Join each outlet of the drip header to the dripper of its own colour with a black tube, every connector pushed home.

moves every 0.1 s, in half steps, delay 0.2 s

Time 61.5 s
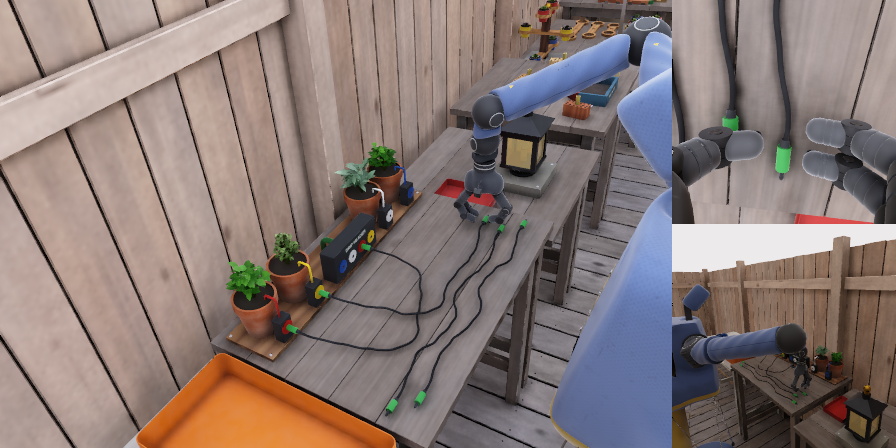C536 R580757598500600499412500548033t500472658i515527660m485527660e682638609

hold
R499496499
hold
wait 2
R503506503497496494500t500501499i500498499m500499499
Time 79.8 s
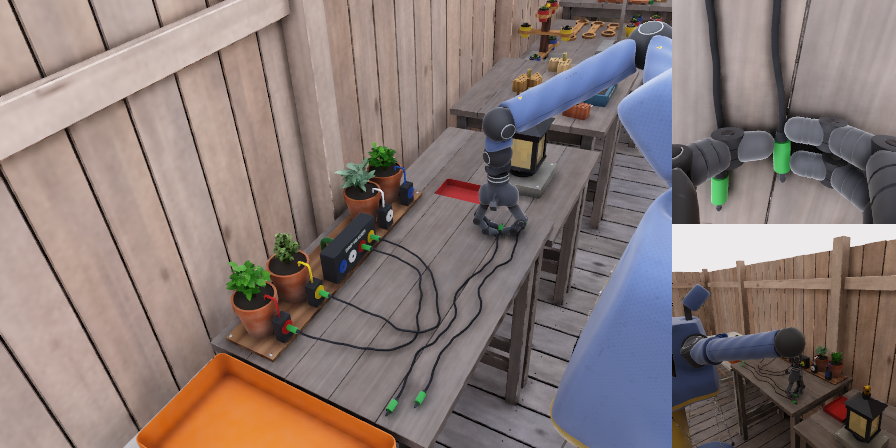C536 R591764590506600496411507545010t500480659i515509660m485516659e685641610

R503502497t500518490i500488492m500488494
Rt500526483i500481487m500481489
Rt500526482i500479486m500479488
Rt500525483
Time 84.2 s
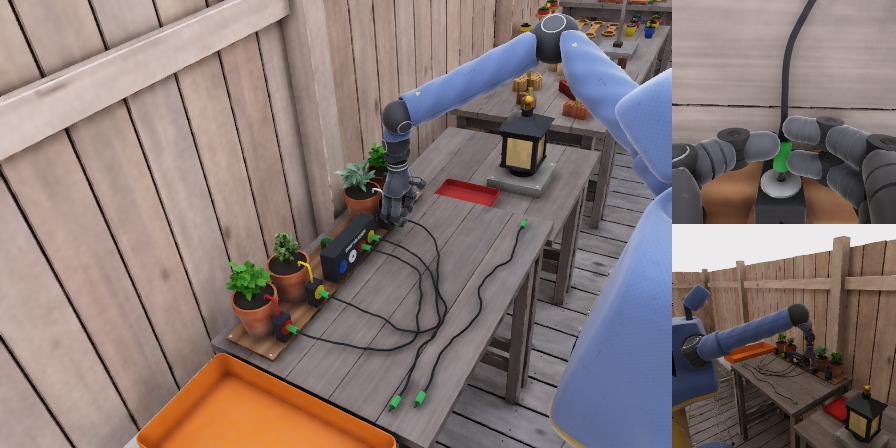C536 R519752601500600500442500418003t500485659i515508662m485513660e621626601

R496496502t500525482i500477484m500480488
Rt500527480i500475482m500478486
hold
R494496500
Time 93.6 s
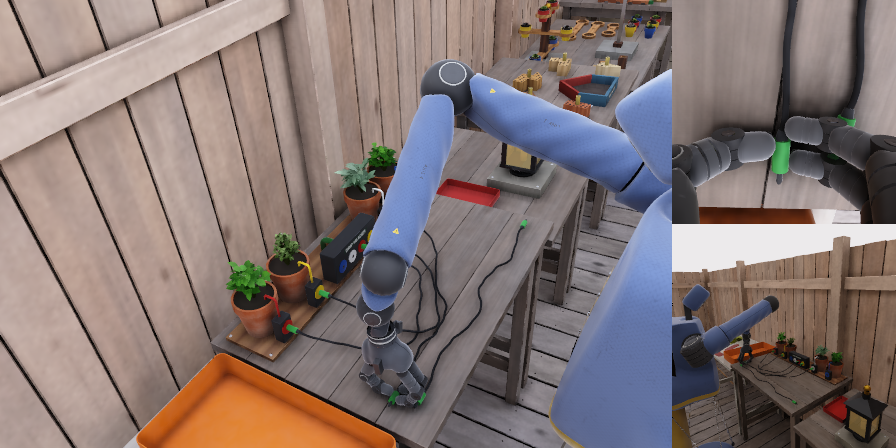C536 R503764451510599494588488455009t500481657i515510661m485515660e546622535

Rm500478487
hold
Rt500524484i500478486
R503490497m500478487
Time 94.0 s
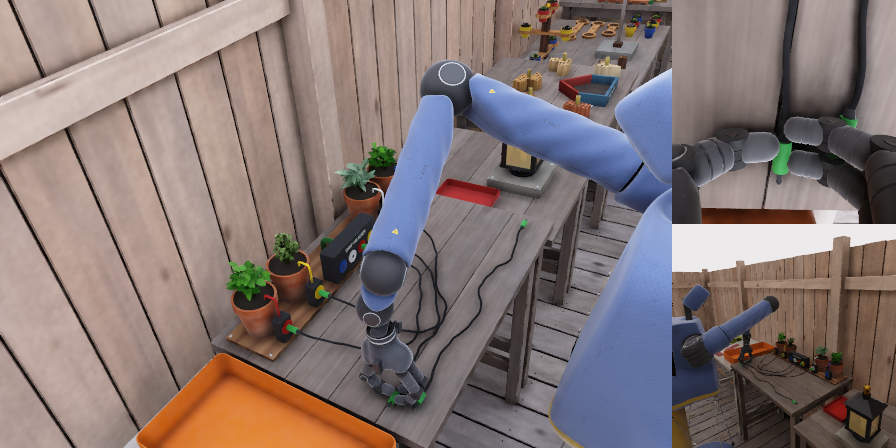C536 R502765451510599494588488455004t500485657i515509659m485513659e546623535

R503476497
R500460500500504500500i500478486
R502448504501512501500t500521487i500481488m500480489
R503440514502522504500t500518489i500483490m500483490e531464523
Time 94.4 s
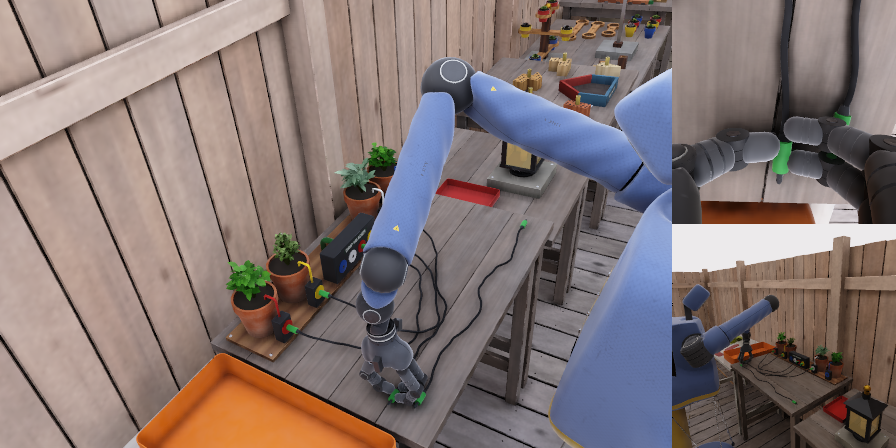C536 R502760451510599493588488454004t500485657i515509660m485513660e547620536

R503434527503530506500m500482490
R502440551504532504500
R502452572504534504500t500521487i500481488m500480489
R504472585504536504500
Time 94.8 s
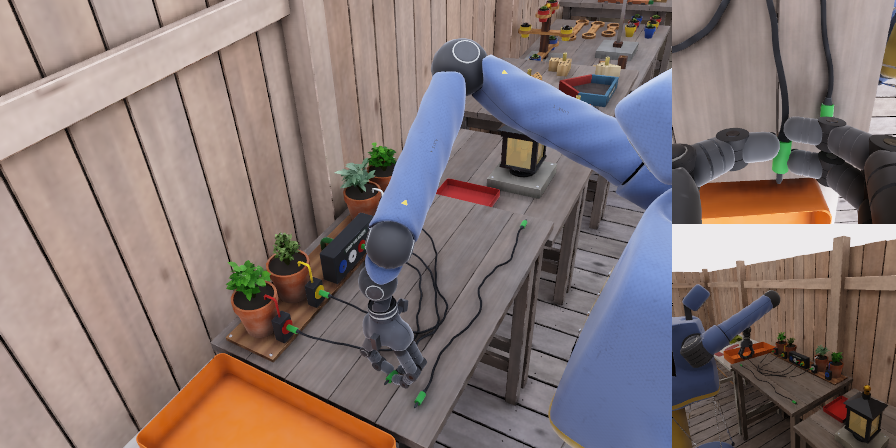C536 R503749455506600494579492439004t500485657i515509660m485513660e553614540

R504488590506536503500t500520488i500482489m500481489
R503496592506536503500t500522485i500479487m500479487e543498553
R503498592507536504500
R504498590507536504500t500520487i500481488m500481488
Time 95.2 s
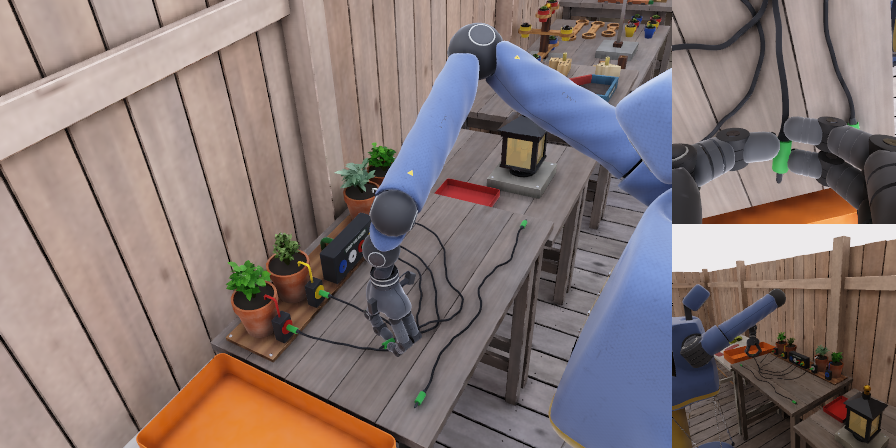C536 R503744474502600496561496421004t500485658i515509661m485513661e563611553

R503500592509536502500
R500498592507536501500t500519488i500482489m500482489
R500498592507536501500t500521486i500480487m500480488e537500534
R503498592509536502500t500519488i500482489m500482489
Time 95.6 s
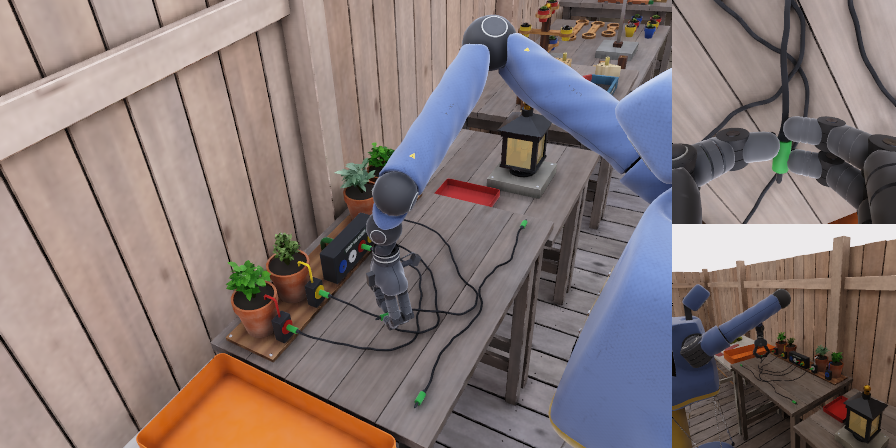C536 R503744495499600500537501407004t500485658i515509661m485513661e573611564

R502498589510534501500
R501498591508536500500
R500498589508536500500t500521486i500480487m500480488
R501498593508536500500e525504523
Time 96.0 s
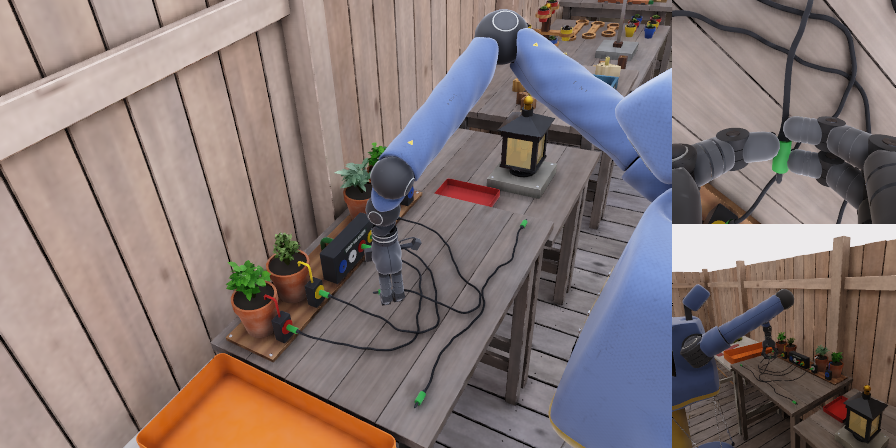C536 R504744515499600506511506401004t500485658i515509661m485513661e581611571

R500500592508536500500t500520487i500481488m500481489e521504519
R494504589508536500500t500519488i500482489m500482489e512508514
R488510584508536497500t500520487i500481488m500481488
R479516573508536497500m500481489
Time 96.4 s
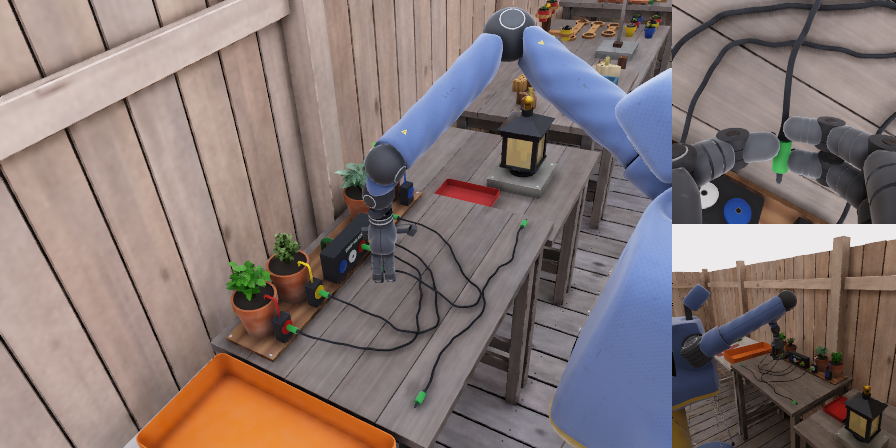C536 R503745538501599511481511402004t500485658i515509661m485513661e588612577

R471522558508534497500t500522485i500479486m500479487
R471524541508534497500t500525483i500477485m500477486
R473522527507532498500t500526482i500477484m500476485
R477518517506524500500t500525483i500478485
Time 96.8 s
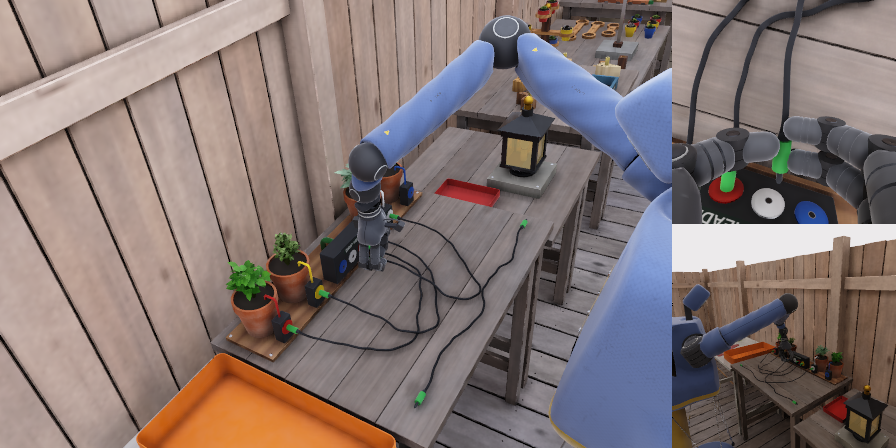C536 R499748551507599514460516410004t500485658i515509661m485513661e585616578

R483512509506514500500t500523485i500479487m500479487
R492504503t500520488i500482489m500481489
Rt500519488
R501498496500500500500
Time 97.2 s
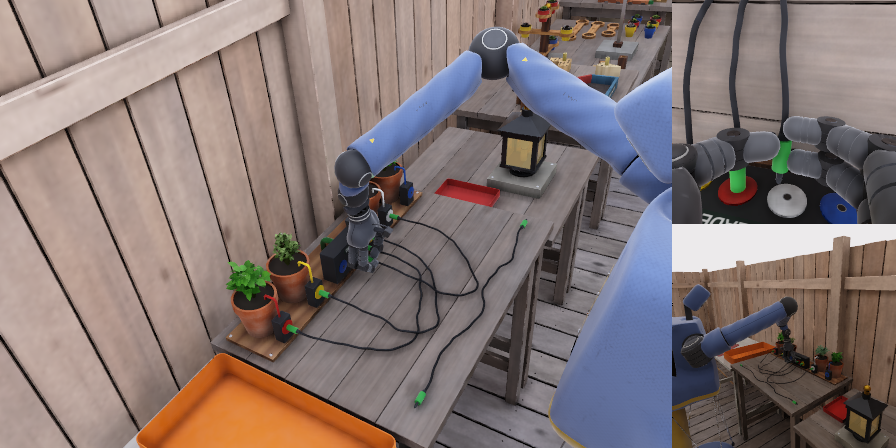C536 R494752555510598516446519418003t500485658i515509661m485513661e579621576

hold
R497498497
R490498493498496496500
R483498492494494492500e471506479
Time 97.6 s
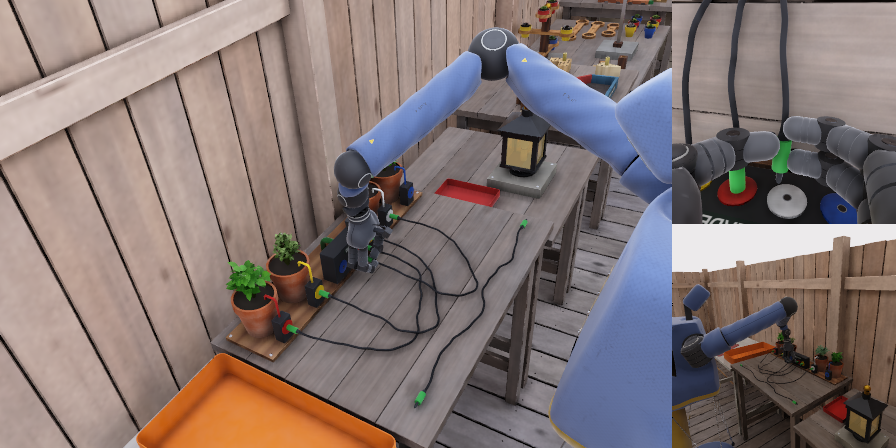C536 R494752555510598516446519418004t500485658i515509661m485513661e578622575

R479498497495496493500
R483498504
R488500508
R489498506
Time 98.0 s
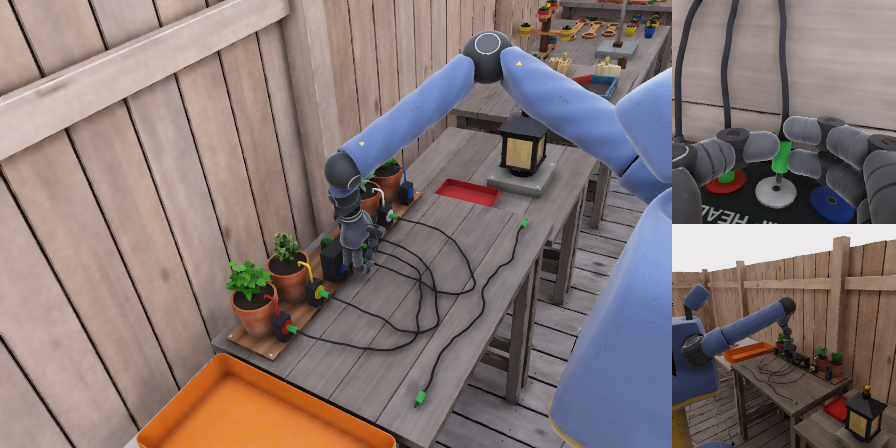C536 R491752555514598514449519416004t500485658i515509661m485513661e574622572

R490498505
R492496503
Rt500521487i500481488
R494498500t500523484i500479486m500478487
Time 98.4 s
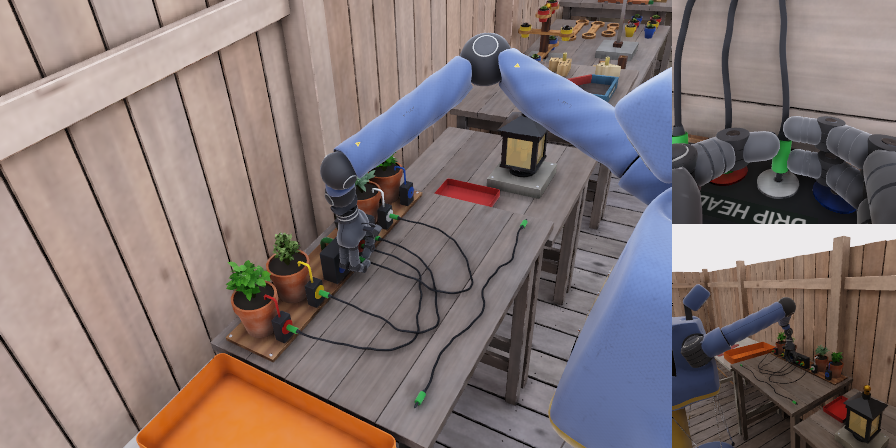C536 R489753556514598513449519416004t500485658i515509661m485513661e573623571

Rt500525482i500477484m500476485
Rt500526481i500476483m500476484
R494496500
R490494505m500476484
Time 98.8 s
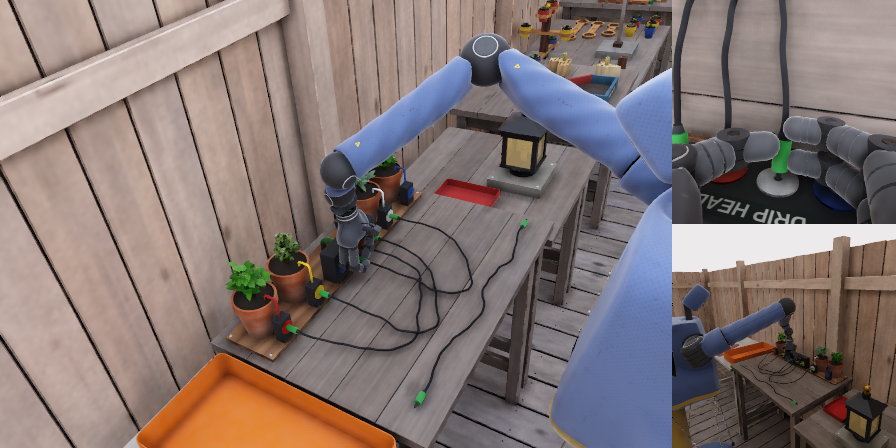C536 R489753556514598514449519416003t500485658i515509661m485513661e573623571

R483492509
R478492512
R477492514
R477494514501492501500
R481494512501486501500
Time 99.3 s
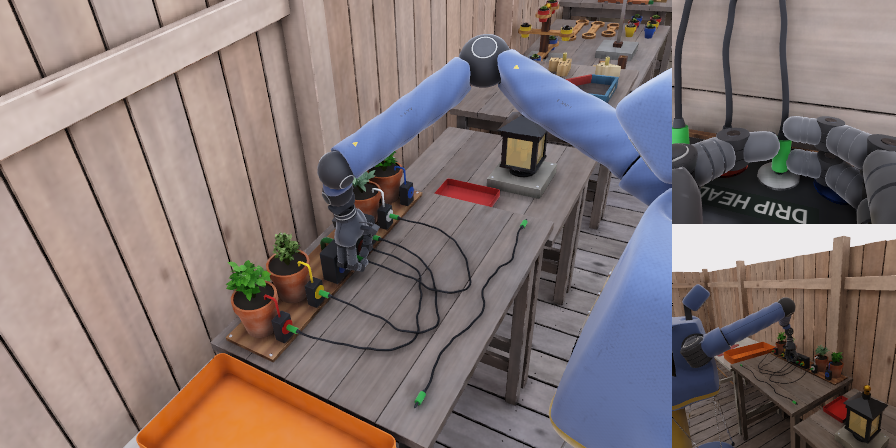C536 R488752557514598514449519416003t500485658i515508661m485513661e572624570

R481496512
R481496512
hold
hold
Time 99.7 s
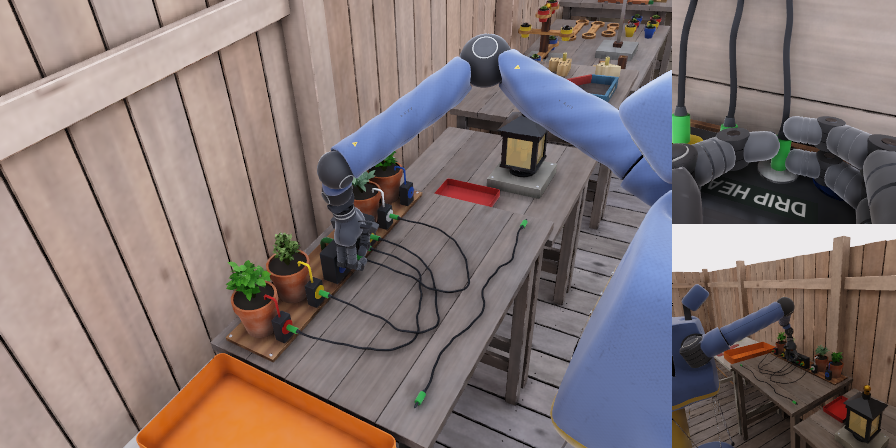C536 R487752558513598515454519413003t500485659i515509661m485512661e571623570

R490496505
R500496497
R504496496500498500500
R504496496
R504496496
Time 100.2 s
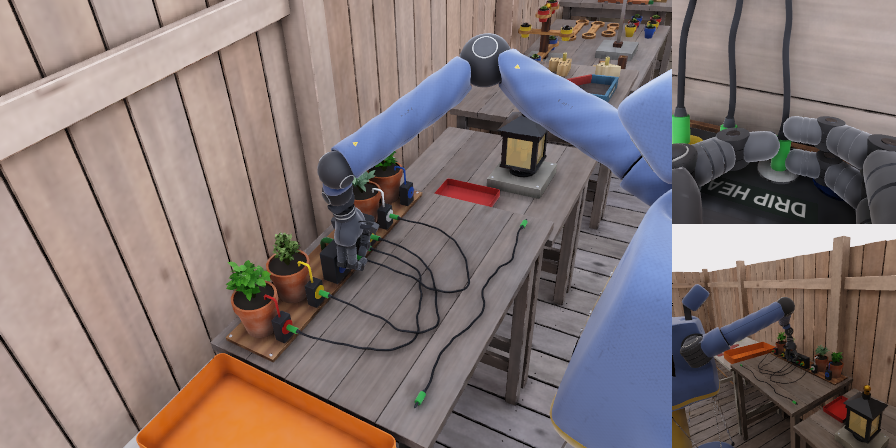C536 R487752558513598515454519413003t500485659i515509661m485512661e572623570

hold
hold
R501496496t500524483i500479486m500479486
R498496496t500510492i500494493m500493493
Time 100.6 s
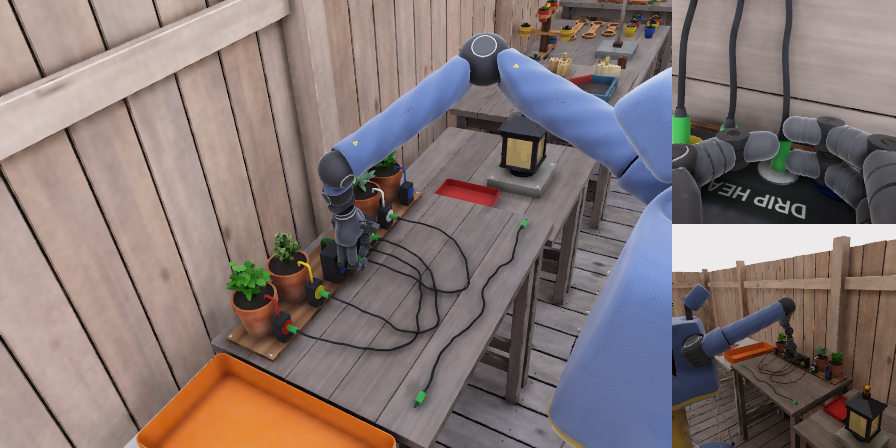C536 R487752558513598515454519413003t500485659i515508661m485512661e572622571

Rt500494498i500512498m500509498
Rt500487501i500518499m500515499
Rt500486502i500518500m500516500
R500498497t500490501i500512501m500510501
Rt500497500i500504501m500503501e496500496
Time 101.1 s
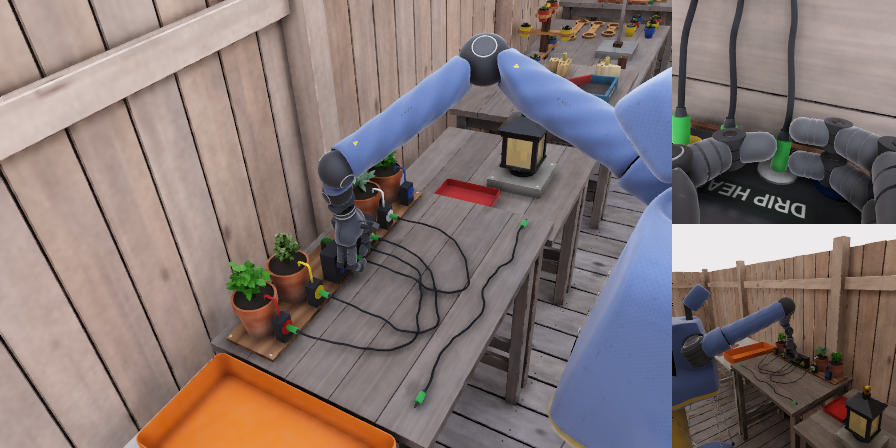C536 R487752558513598515455519413021t500477658i515520659m485521659e572622570

hold
Rt500501500i500499500
R503490497i500499500
R504478496
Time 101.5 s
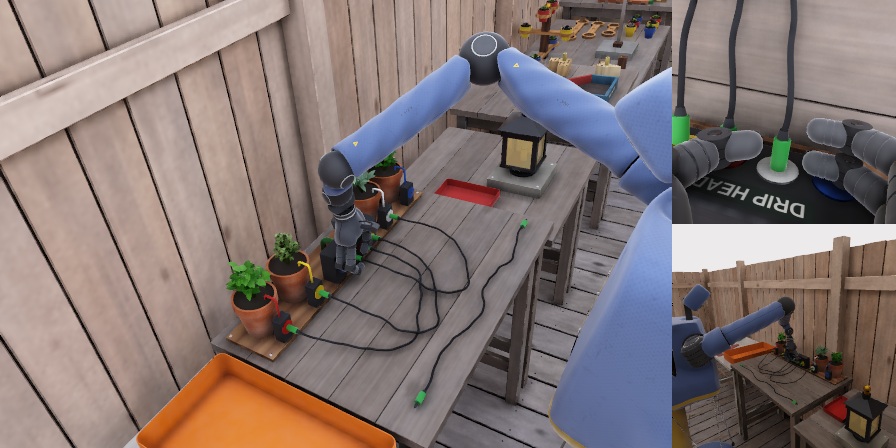C536 R487752558513598515455519413034t500471659i515528660m485527660e572622570

R514464497
R531454499500502500500e529468507
R555456505499508501500e546446507
R578468509497518500500e562456524
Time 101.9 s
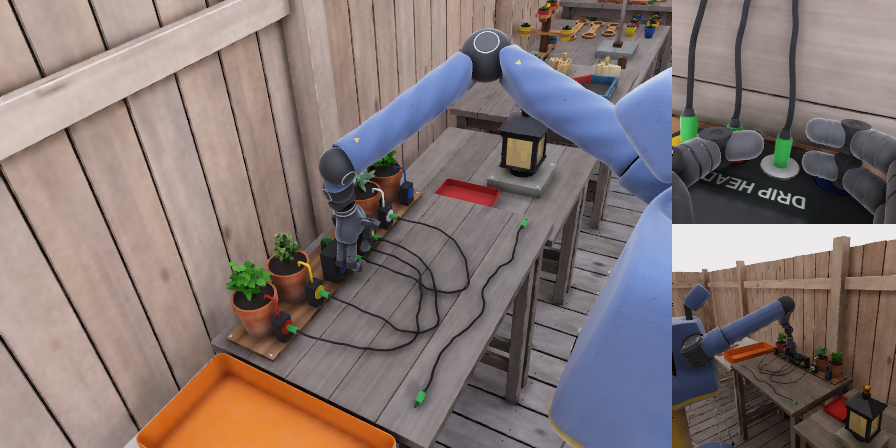C536 R488748557513598515455519413033t500472659i515527660m485527660e574619570

R594480516496528502500e580480549
R603492521497534503500e591500564
R609498524497538503500e598508568
R609498524496538502500e600512565
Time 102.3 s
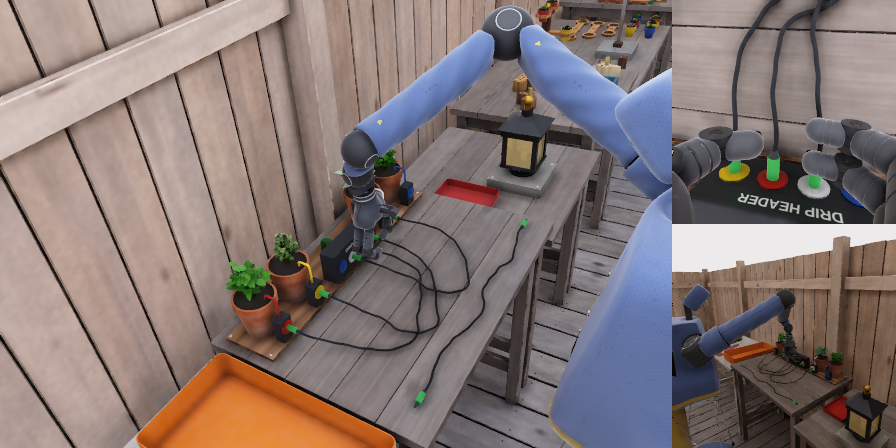C536 R503741560513598512444517419033t500472659i515527660m485527660e588610576

R608498521496538502500e605514561
R607498519497538503500e607516555
R608496521497540503500e614514550
R606496521497538503500
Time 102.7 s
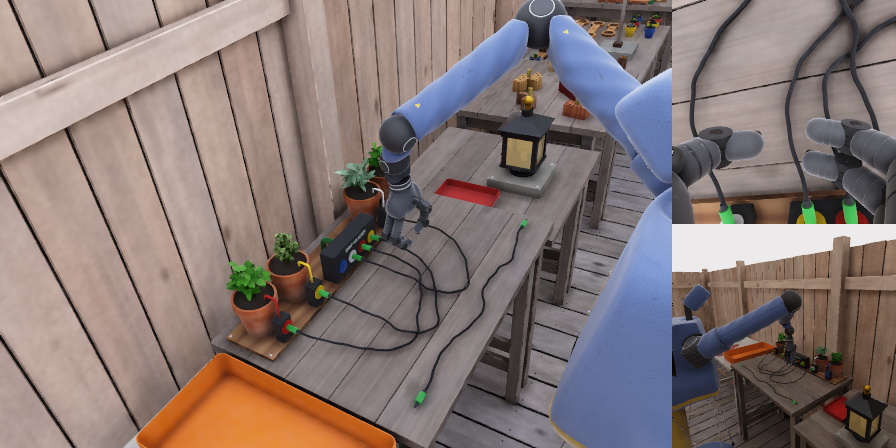C536 R527742565512599506424514437033t500472659i515527660m485527660e611611590

R607498522499538501500
R610498522500538503500
R608498521500540503500e627522527
R607498519500538503500e627520519
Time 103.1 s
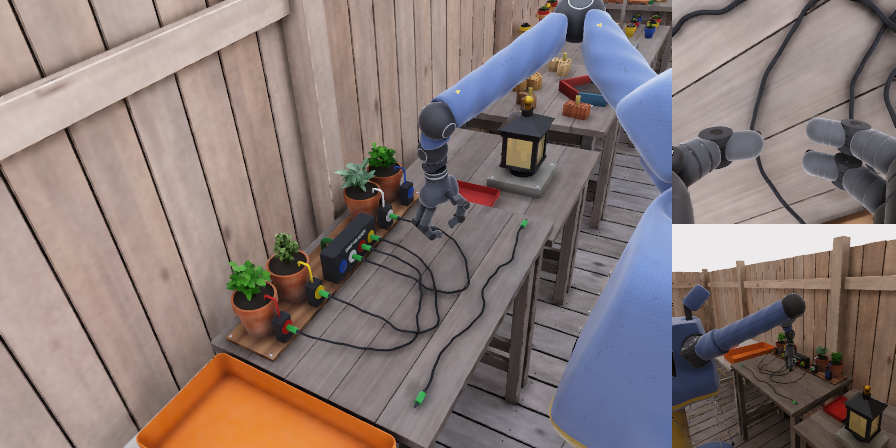C536 R550741570510599502408510461033t500472659i515527660m485527660e637614600

R607498519500538503500e631526514
R606496521500538503500e635532510
R606502524500538503500e635540504
R606510527501538501500e636546500
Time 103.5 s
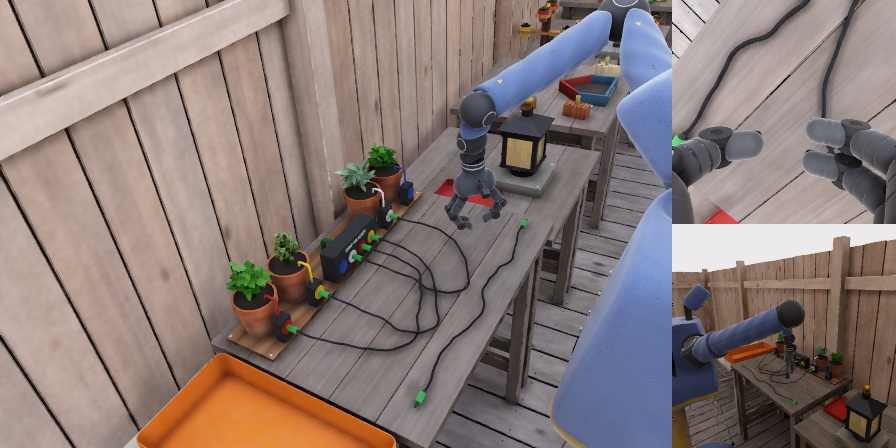C536 R573742575506600499401506489033t500472659i515527660m485527660e665619604

R595524527501538501500e620554496
R579540529503538503500e602560496
R559548530503538503500e579558497
R539548525503536503500e555556499
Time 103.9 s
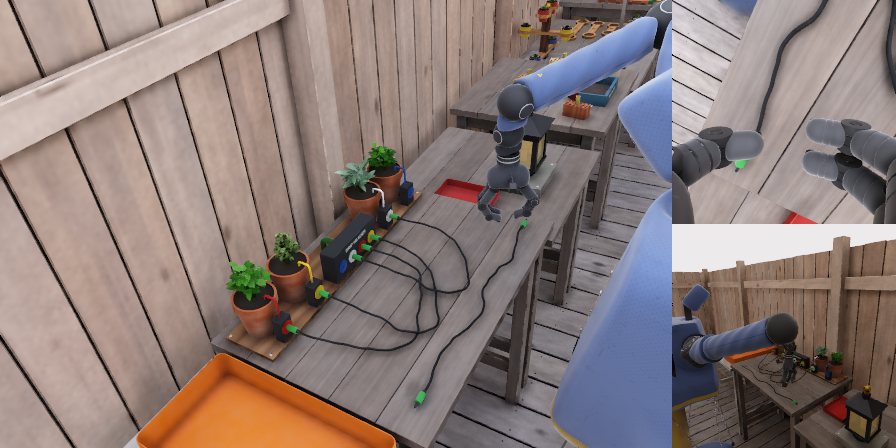C536 R597745582502600498402503521033t500472659i515527660m485527660e699631604

R523540519504530501500e536552503
R515530514503520500500
R506518508501510501500
hold
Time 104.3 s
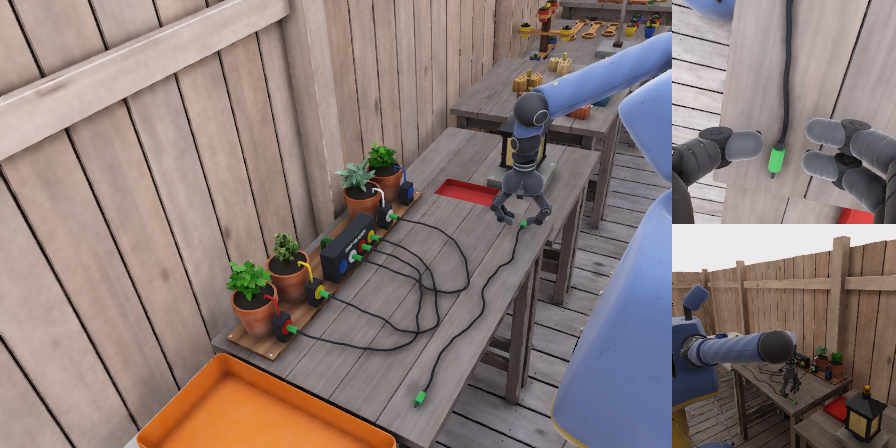C536 R605755587500600499409501542033t500472659i515527660m485527660e706639604

hold
R500496497
hold
R501502501t500501499i500498499m500498499
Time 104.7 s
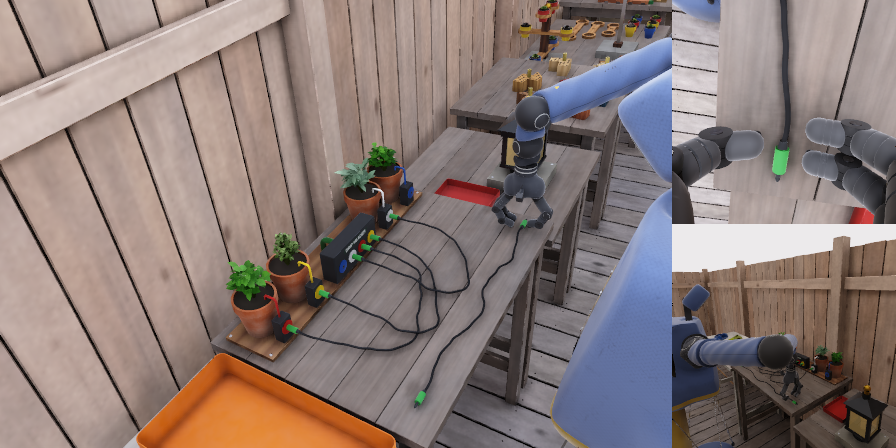C536 R606757589500600499411500546033t500472659i515527660m485527660e708642604

R506510508501500499500t500507497i500494497m500494497
R511520515t500502499i500498499m500498499
R512524516t500508497i500494498m500493498
R512524514t500500501i500500501m500500501
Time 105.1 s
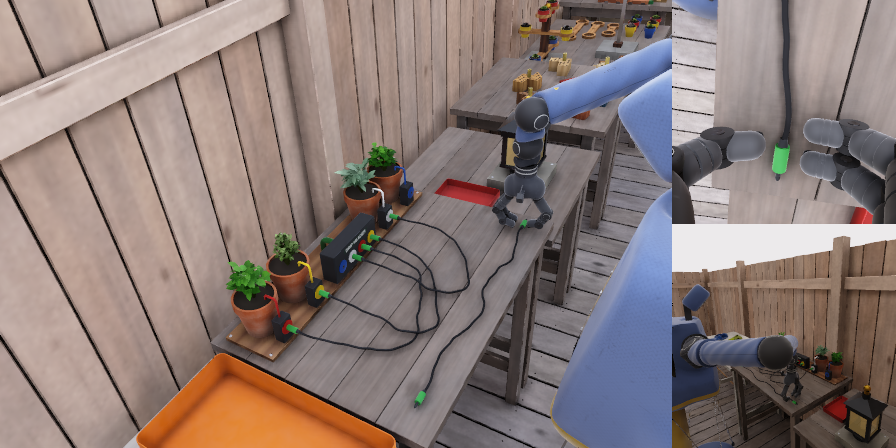C536 R607759590500600500411500546026t500475657i515524659m485524659e708643604

R507520510t500505499i500495499m500495499
R503512506t500496503i500503502m500503502
hold
Rt500496502m500505502
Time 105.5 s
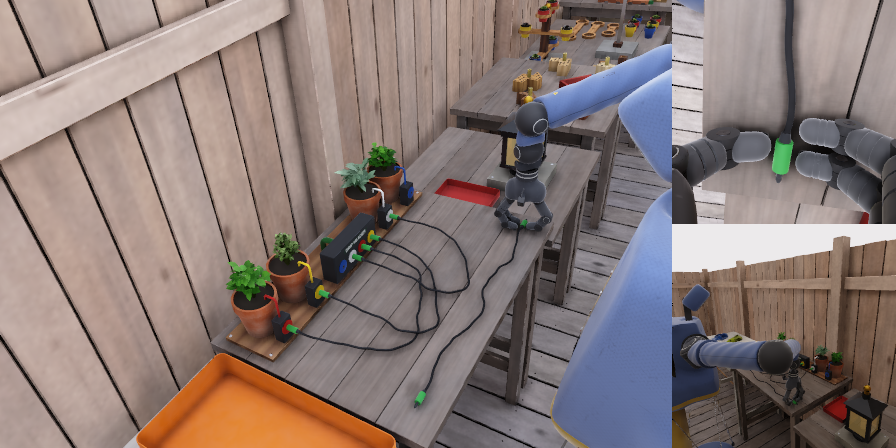C536 R608765593500600500411500546020t500479657i515521658m485520658e710646604

Rt500497501i500504502
Rm500504502
Rt500505501i500497501m500497501
Ri500496501
Rm500496501
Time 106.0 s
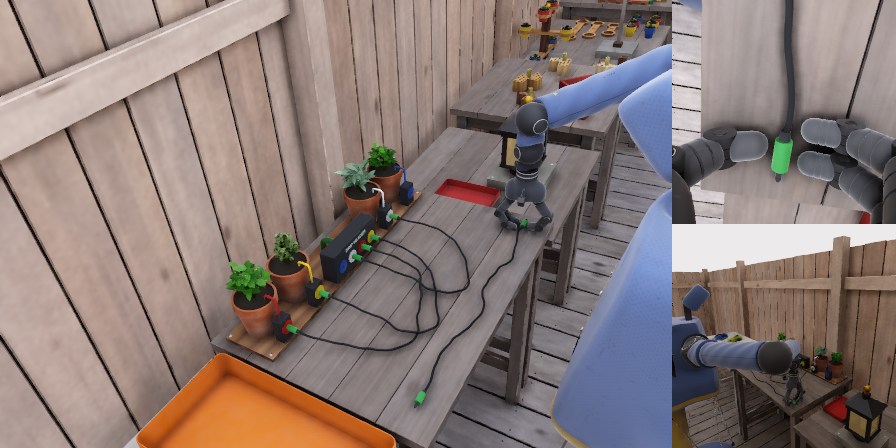C536 R609765594500600500411500546025t500475658i515523659m485523659e710646604

Rt500503500i500495500m500496500
Rt500503500i500495500m500495500
hold
Rt500503501i500496501m500496501
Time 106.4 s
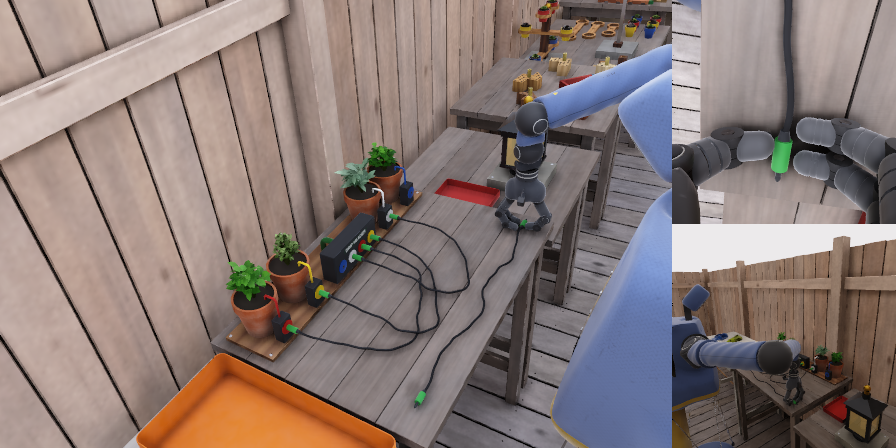C536 R608764594500600500411500546015t500481658i515518660m485519660e710646604

Ri500496501m500496501
Rt500498500i500496500m500501500
Ri500495500
Ri500495500
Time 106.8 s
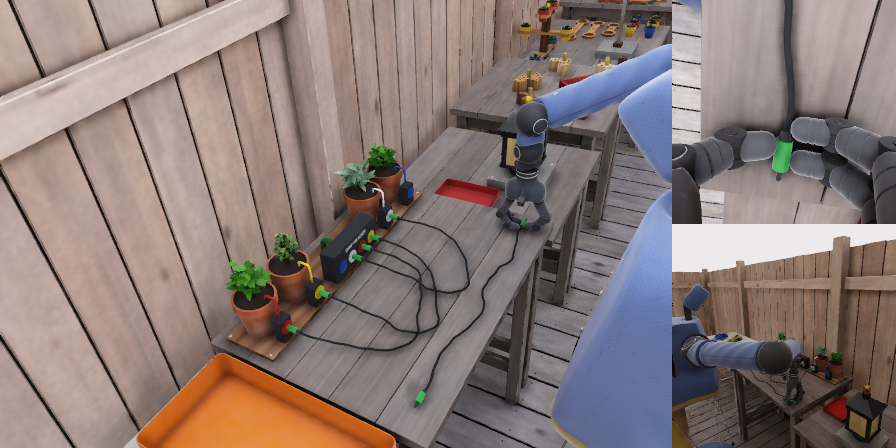C536 R608764594500600500411500546010t500483659i515514660m485515660e710646604

Ri500495500
Ri500495500
Ri500495500
hold
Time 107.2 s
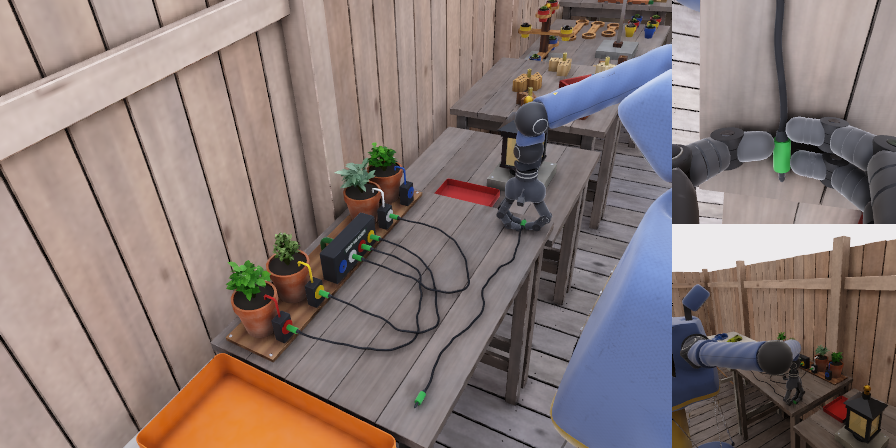C536 R608764594500600500411500546011t500480658i515510660m485517659e710646604

Rt500505498i500497498m500497499
Rt500516492i500489494m500489495
Rt500525485i500482488m500481490
R503496497t500526482i500479486m500479488
